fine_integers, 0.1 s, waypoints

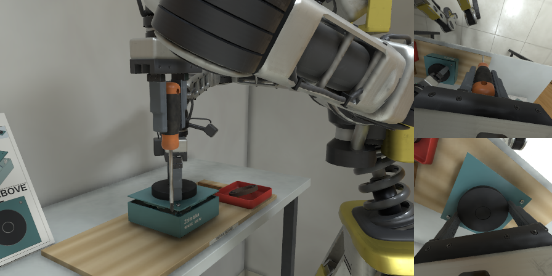R 399 -72 95, 0 0 -100, -31 95 0, 102. L 348 178 283, -1 0 -100, 45 89 0, 33. Base. Camera 220 721 368, 13 -97 -19, -99 -13 0
39914,-7202,9465,-4944,30988,-47,10177,34848,17844,28328,-7222,-30526,50,3274,0,0,0

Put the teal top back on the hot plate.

39932,-7198,9369,-4940,31036,25,8725,34824,17788,28291,-7113,-30552,35,2298,-33,0,1
